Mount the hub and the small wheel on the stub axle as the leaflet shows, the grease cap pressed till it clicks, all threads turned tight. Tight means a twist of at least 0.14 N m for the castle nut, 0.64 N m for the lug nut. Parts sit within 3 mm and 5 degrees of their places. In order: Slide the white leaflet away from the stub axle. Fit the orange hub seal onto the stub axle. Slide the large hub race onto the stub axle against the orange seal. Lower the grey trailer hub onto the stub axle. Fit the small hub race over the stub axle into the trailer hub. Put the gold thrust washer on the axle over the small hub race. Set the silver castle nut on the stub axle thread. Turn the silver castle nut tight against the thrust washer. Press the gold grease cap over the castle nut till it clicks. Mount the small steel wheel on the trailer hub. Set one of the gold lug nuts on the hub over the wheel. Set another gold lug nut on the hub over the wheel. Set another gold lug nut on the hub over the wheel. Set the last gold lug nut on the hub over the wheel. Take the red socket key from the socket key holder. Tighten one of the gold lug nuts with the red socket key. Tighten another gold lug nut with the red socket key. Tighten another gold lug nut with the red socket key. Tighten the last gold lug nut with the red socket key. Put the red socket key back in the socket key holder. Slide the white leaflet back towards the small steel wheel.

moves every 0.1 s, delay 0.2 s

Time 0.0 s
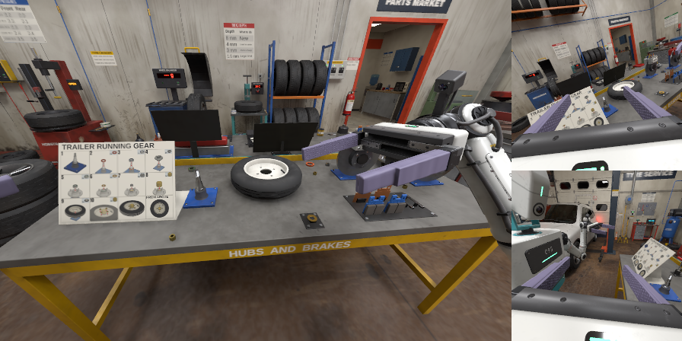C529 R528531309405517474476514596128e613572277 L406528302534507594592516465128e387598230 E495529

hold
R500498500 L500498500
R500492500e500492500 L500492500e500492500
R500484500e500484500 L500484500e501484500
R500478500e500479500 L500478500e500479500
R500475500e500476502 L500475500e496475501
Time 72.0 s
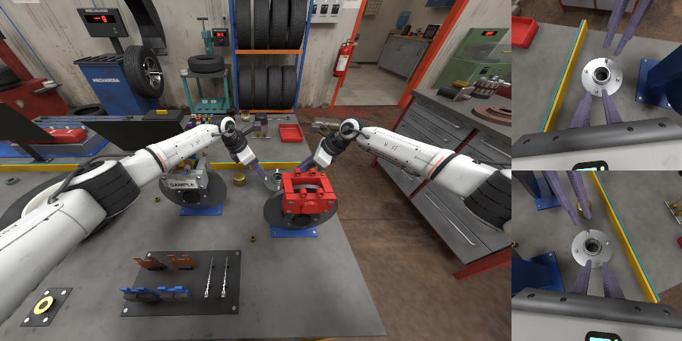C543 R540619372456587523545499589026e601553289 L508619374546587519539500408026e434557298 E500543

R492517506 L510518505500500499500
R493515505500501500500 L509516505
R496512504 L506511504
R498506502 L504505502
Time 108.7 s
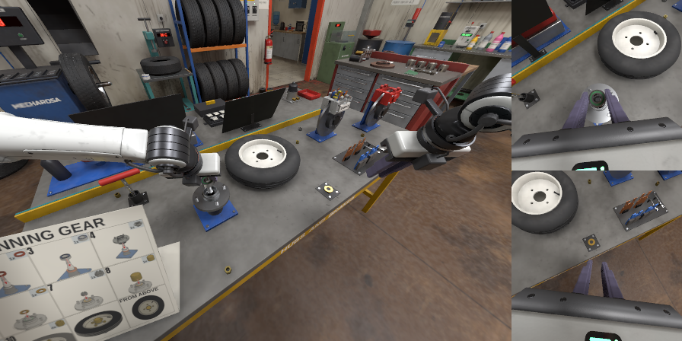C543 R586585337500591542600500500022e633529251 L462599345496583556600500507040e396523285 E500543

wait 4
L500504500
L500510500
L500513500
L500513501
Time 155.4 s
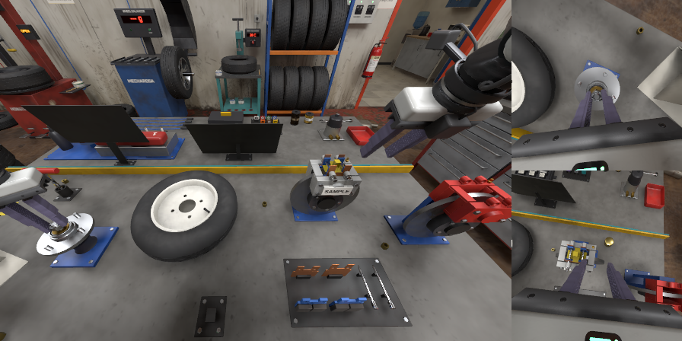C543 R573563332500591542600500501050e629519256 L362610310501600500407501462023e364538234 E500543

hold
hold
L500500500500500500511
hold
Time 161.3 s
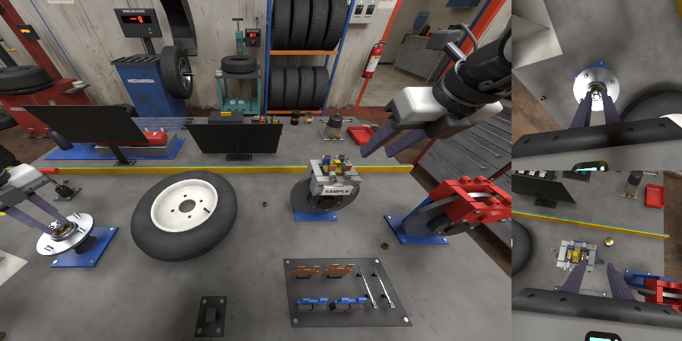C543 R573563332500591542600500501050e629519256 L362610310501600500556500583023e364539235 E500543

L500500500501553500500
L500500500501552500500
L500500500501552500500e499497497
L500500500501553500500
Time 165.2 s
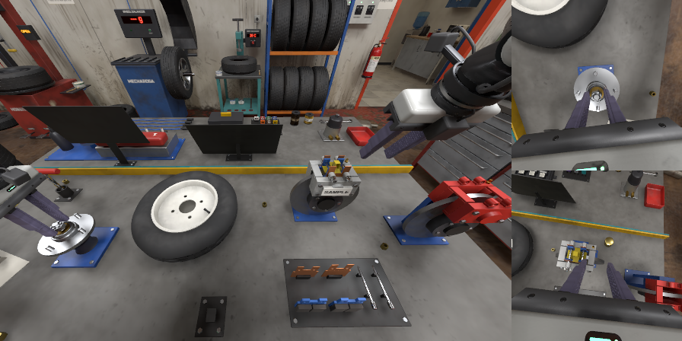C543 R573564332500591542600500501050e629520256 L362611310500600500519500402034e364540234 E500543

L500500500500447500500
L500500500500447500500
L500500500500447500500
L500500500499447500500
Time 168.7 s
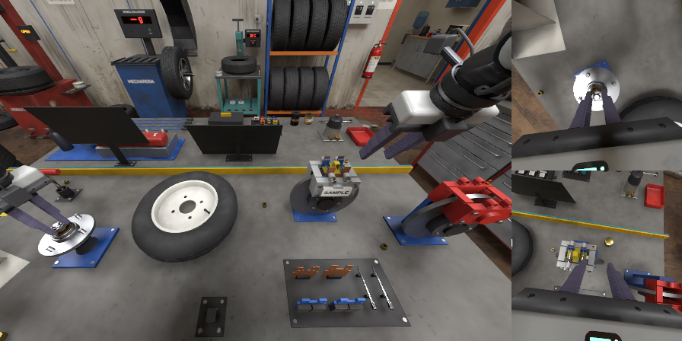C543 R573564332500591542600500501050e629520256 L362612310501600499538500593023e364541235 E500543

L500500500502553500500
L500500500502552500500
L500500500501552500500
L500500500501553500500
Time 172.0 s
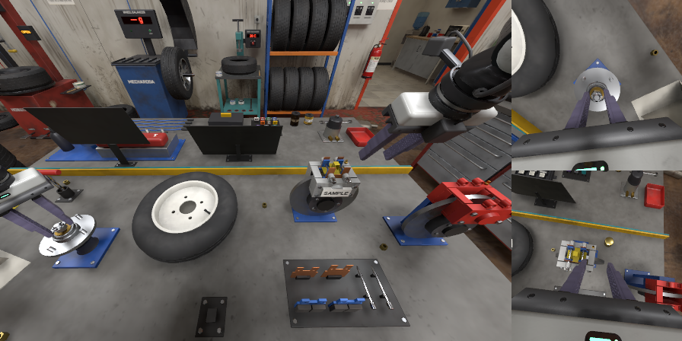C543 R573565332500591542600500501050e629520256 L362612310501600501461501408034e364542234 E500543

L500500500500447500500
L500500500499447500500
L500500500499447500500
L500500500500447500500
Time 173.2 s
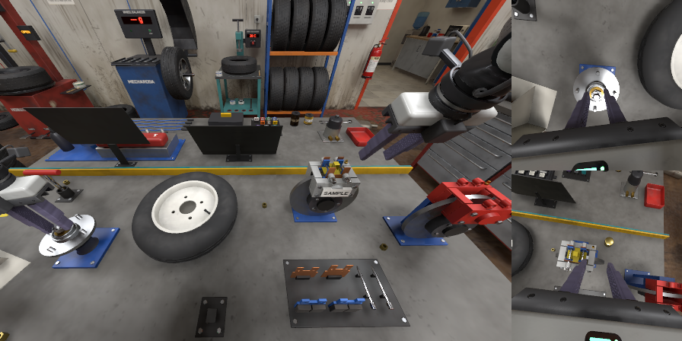C543 R573565332500591542600500501050e630520256 L362613309501600499594499533034e364542235 E500543

L500499500500447500500
L500500499499447500500
L500500500499447500500
L501501500499448500500
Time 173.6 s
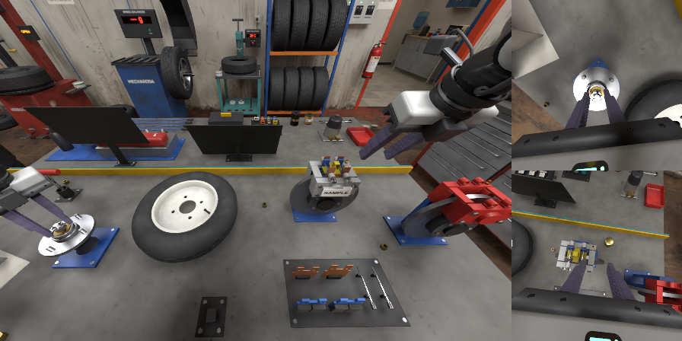C543 R573565332500591542600500501050e629520256 L362612309502600499541500591034e364541235 E500543

L500500500499448500500
L500500500499447500500
L500500500499451500500
L500500500500470500500
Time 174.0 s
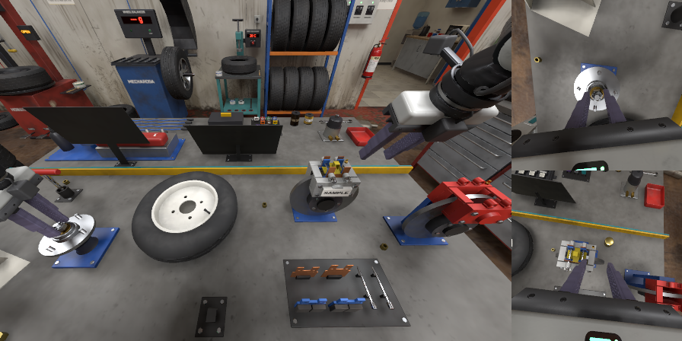C543 R573564332500591542600500501050e629520256 L362612309502600500454501589034e364541235 E500543

L500500500500490500500
hold
L500500501500500500466
hold
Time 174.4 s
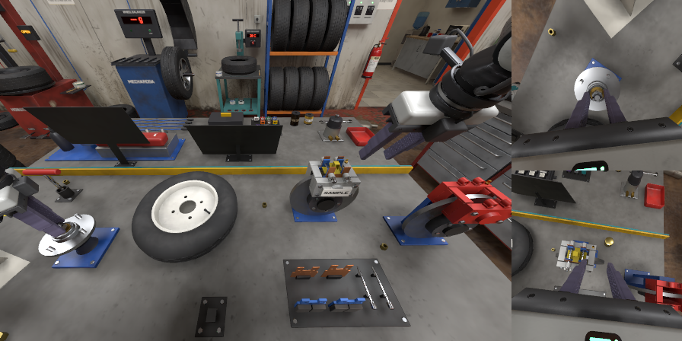C543 R573565332500591542600500501050e629520256 L362612309502600500432502573034e364541234 E500543

hold
hold
hold
hold
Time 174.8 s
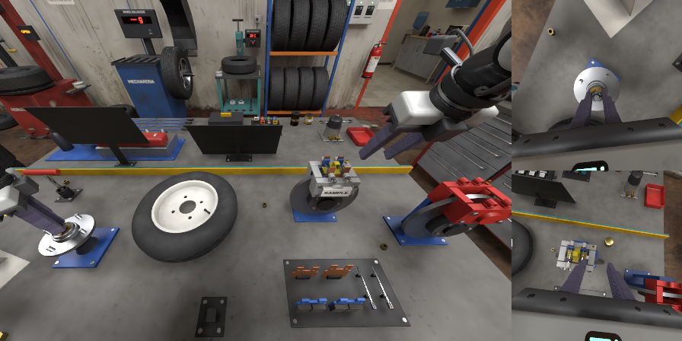C543 R573565332500591542600500501050e629520256 L362612310502600500432501573023e364541235 E500543

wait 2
L501500500500522500500
L501500500501545500500
L501500500501552500500
L500500500501552500500
L501500500502553499500
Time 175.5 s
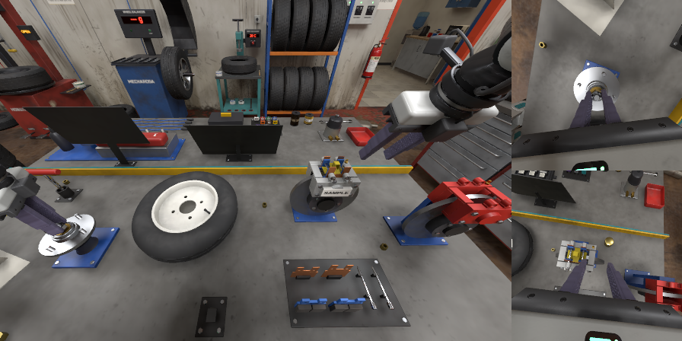C543 R573565332500591542600500501050e629520256 L362612310502600500459501591023e364541235 E500543

L501500500502553499500
L501500500502553499500
L501500500502553499500
L501500500502552499500
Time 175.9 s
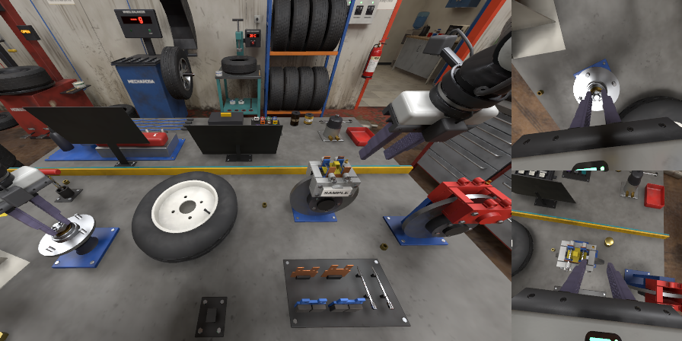C543 R573565332500591542600500501050e629520256 L362612310502600499547500588023e364542235 E500543

L501500500502552499500
L501500500502553499500
L501500500502553498500
L501500500502553498500
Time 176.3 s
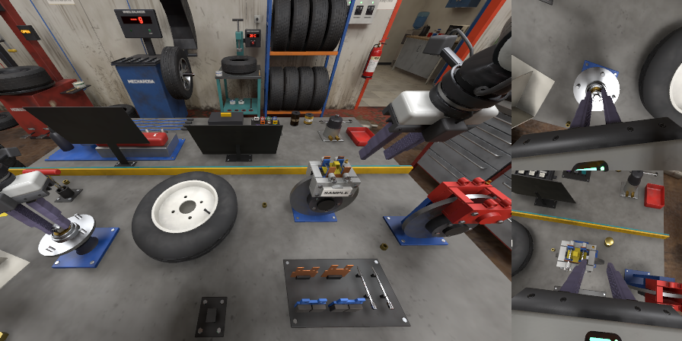C543 R573565332500591542600500501050e629520256 L362612310501600499593500538023e364542235 E500543

L501500500502552498500
L501500500502552499500
L501500500501553499500
L501500500501553499500
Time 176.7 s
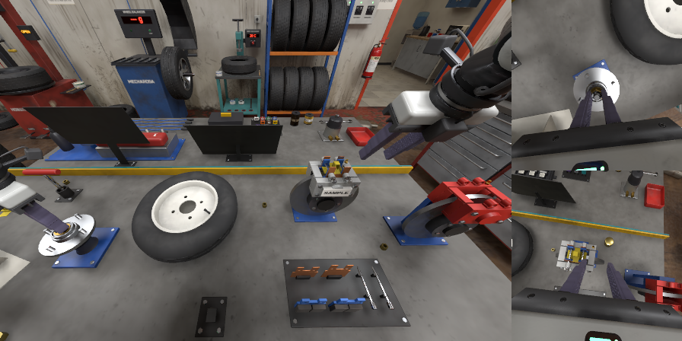C543 R573565332500591542600500501050e629520256 L362612310501600499587499450023e364542235 E500543

L501500500501553499500
Re500500499 L501500500501553499500e500496499
L501500500501552499500
L501500500501552499500
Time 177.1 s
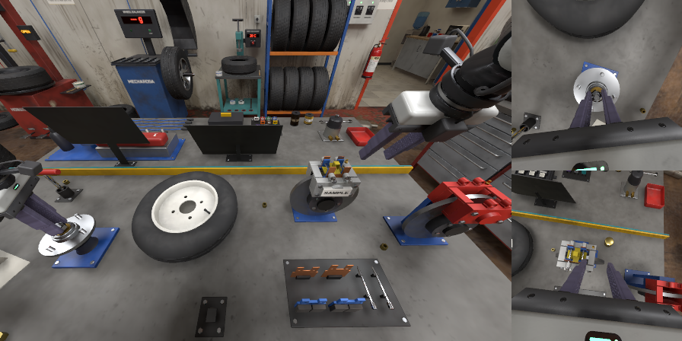C543 R573564332500591542600500501050e629520256 L362612310501600499524499403023e364541235 E500543

L501500500501553499500
L501500500502553499500
L501500500502553499500
L501500500501553499500
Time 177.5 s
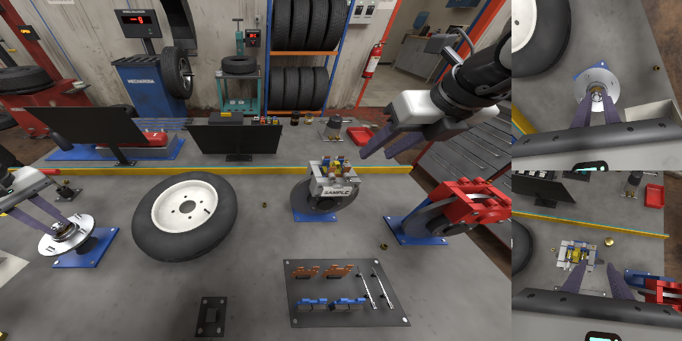C543 R573564332500591542600500501050e629519256 L362612310501600499447500415023e364541235 E500543

L501500500501549499500
L501500500501530499500
L501500500501510498500
hold
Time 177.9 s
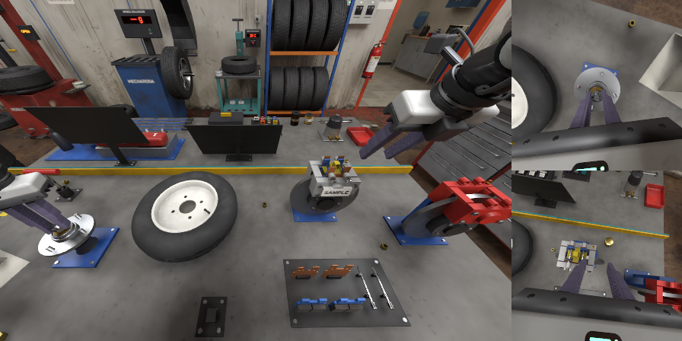C543 R573564332500591542600500501050e629519256 L362612310501600499405501468023e364541235 E500543

hold
L501500500501500499511
hold
hold
hold
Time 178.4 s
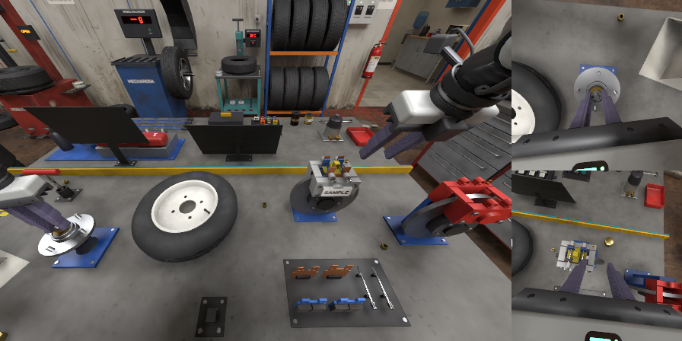C543 R573564332500591542600500501050e629519256 L362612310501600500403501477023e364541235 E500543

L499500500500496499500
L499500500500477500500
L500500500500458500500
L500500500499449500500
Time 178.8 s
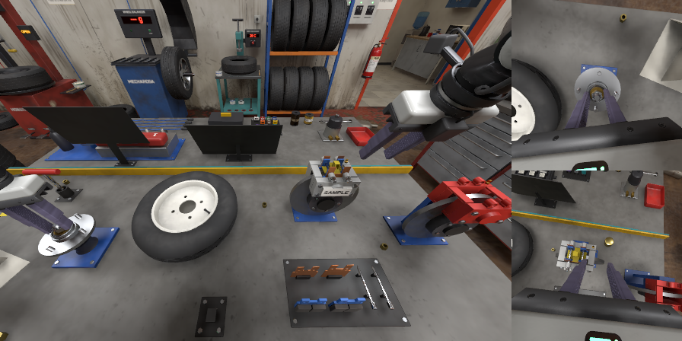C543 R573564332500591542600500501050e629519256 L362612310502600500405502470034e364541235 E500543

L500500500499447500500
L500500500500447500500
L499500500500448500500
L499500500499448500500
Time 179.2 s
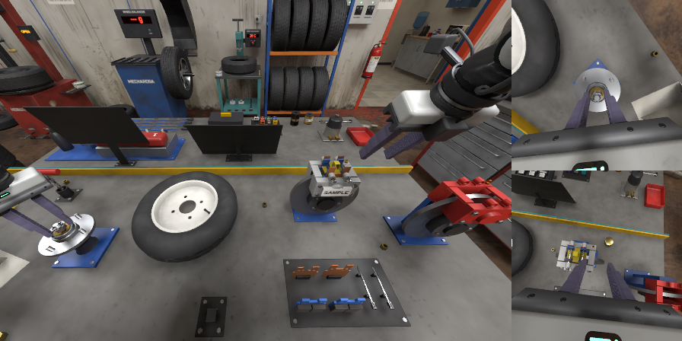C543 R573564332500591542600500501050e629519256 L362612310501600500453501412034e364541234 E500543

L500500500499447500500
L500500500499447500500
L500500500500447500500
L500500500500447501500
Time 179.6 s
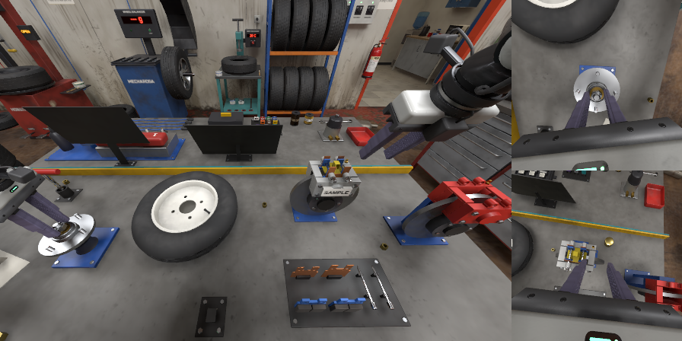C543 R573564332500591542600500501050e629519256 L362612309501600500530500405034e364541234 E500543

L500500500499448500500
L500500500499448500500
L500500500499447500500e499498501
L500500500500447500500
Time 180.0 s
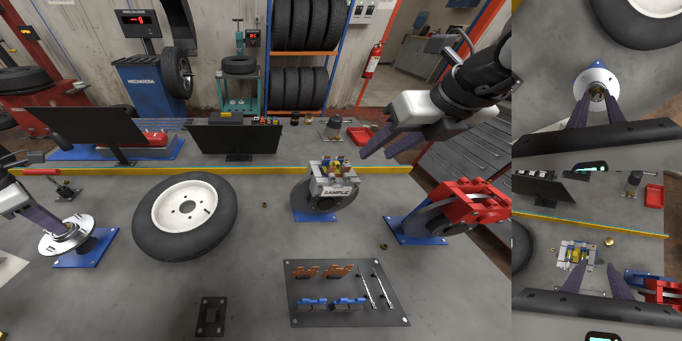C543 R573564332500591542600500501050e629519256 L362612310500600499594499465034e364542235 E500543

L500499500500447501500
L500500499499448500500
L500500500499448500500
L500500500499447500500
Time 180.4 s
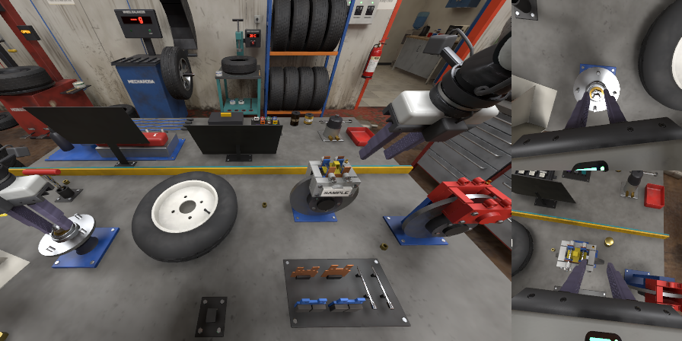C543 R573564332500591542600500501050e629519256 L362612310500600499594500534034e364541235 E500543

L500500500499447500500
L500500500499447501500
L500500500499448501500
L500500500500448500500
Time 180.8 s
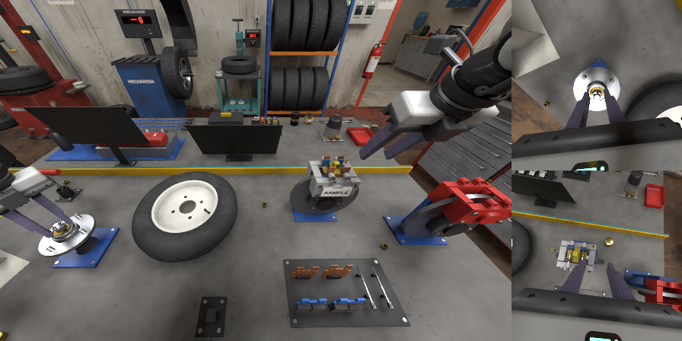C543 R573564332500591542600500501050e629519256 L362612309501600498540501592034e364542235 E500543

L500500500500447500500
L500500500499447500500
L501500500499451500500
L501500500499470500500
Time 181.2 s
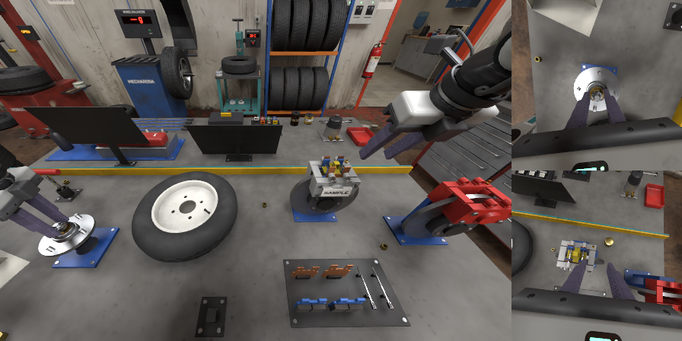C543 R573564332500591542600500501050e629519256 L362612310502600499453502588034e364542235 E500543

L500500500500490500500
hold
L500500499500500500495
hold
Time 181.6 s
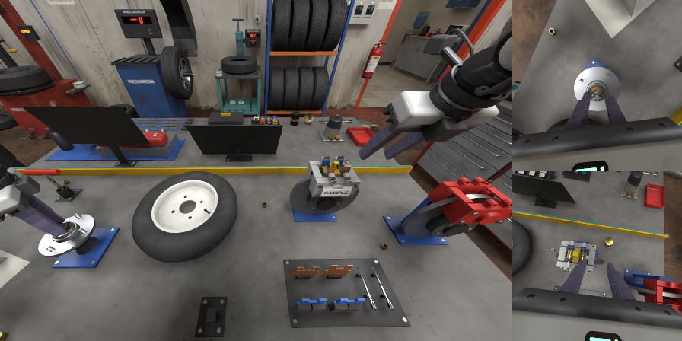C543 R573564332500591542600500501050e629519256 L362612310502600499431502572034e364542235 E500543

L500500500
hold
L500500500500500500495
hold
L500500499500500500495
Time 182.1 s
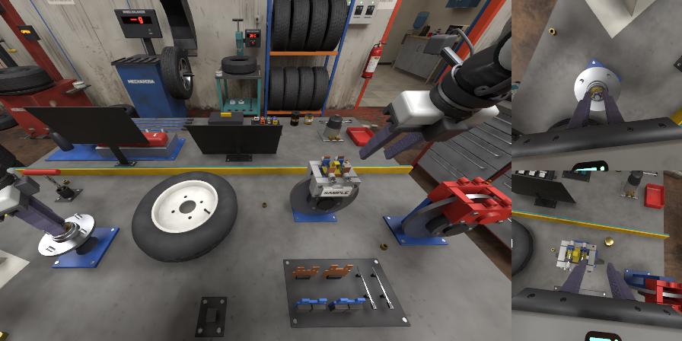C543 R573564332500591542600500501050e629519256 L362612310502600499431502572024e364542235 E500543

hold
hold
hold
L500500499500522500505
L500500499500545500500
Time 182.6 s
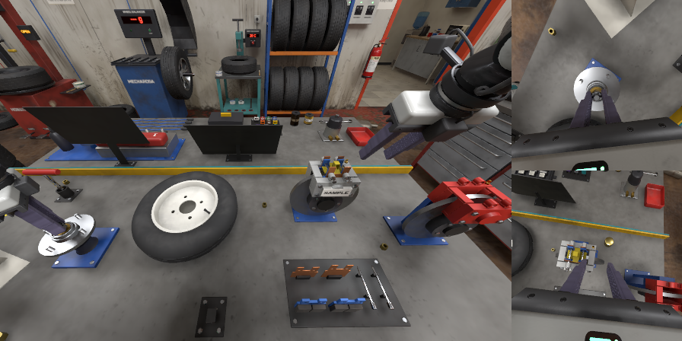C543 R573564332500591542600500501050e629519256 L362612310502600500431502572024e364542235 E500543

L500500499501553500500
L500500499501553500500
L500500499501553500500
L500500500501553500500
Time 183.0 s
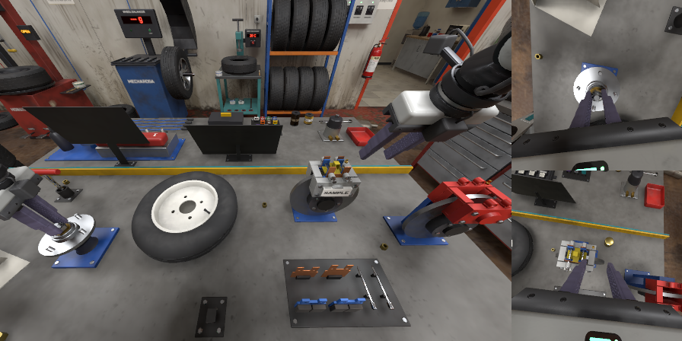C543 R573564332500591542600500501050e629519256 L362612309502600499477501597024e364542235 E500543

L500500500501554499500
L500500500501554499500
L500500500502553500500
L500500500502552500500
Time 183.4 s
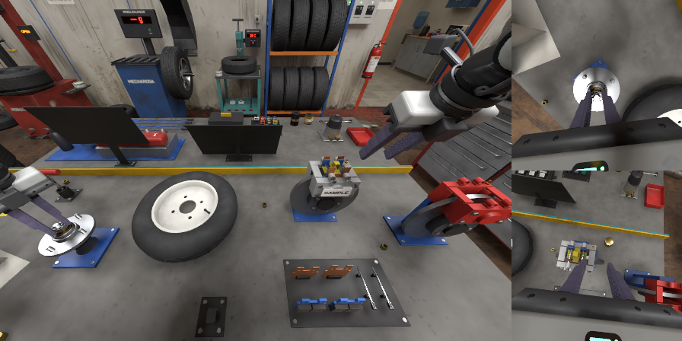C543 R573564332500591542600500501050e629519256 L362612310501600499563500578024e364542235 E500543

L500500500501552499500
L500500500501553499500
L500500500501553499500
L500500500501553499500
